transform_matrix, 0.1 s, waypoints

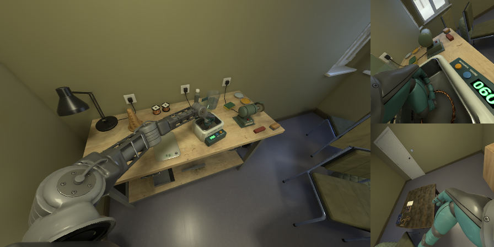R 391 -458 526, 86 -6 -50, -27 -89 -37, 96, tips 15 -12 123, 21 106 124, 4 106 125, -13 107 122. L 698 503 69, 0 0 -100, -100 -3 0, 0, tips 18 -38 106, 19 -52 108, 7 -45 63, -10 -43 56. Base. Head 57 47. Camera 204 67 761, 37 57 -73, 84 -55 0
right matrix: 0.424 -0.272 0.864 0.391 -0.455 -0.889 -0.056 -0.458 0.783 -0.369 -0.501 0.526; gripper: 0.096; thumb: 0.015 -0.012 0.123; index: 0.021 0.106 0.124; middle: 0.004 0.106 0.125; ring: -0.013 0.107 0.122
left matrix: 0.027 -1.000 0.004 0.698 -1.000 -0.027 0.001 0.503 -0.001 -0.004 -1.000 0.069; gripper: 0.000; thumb: 0.018 -0.038 0.106; index: 0.019 -0.052 0.108; middle: 0.007 -0.045 0.063; ring: -0.010 -0.043 0.056
base: 0.000 0.000 0.000
head: 0.994 0.816

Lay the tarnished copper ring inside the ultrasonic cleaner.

right matrix: 0.424 -0.272 0.864 0.391 -0.455 -0.889 -0.056 -0.458 0.783 -0.370 -0.501 0.526
left matrix: 0.037 -0.999 0.007 0.698 -0.999 -0.037 0.005 0.503 -0.005 -0.007 -1.000 0.065; thumb: 0.020 -0.054 0.096; index: 0.022 -0.037 0.096
base: 0.000 0.000 -0.001
head: 0.992 0.815
